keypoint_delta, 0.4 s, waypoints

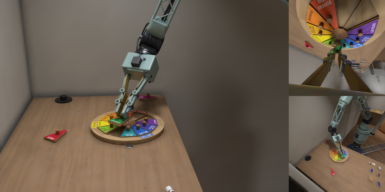R -78 484 1151, -32 59 -74, 92 2 -39, 13. Base. Camera 577, 0 35 94, 100 0 0

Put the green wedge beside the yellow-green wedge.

R471521492542497478521497495
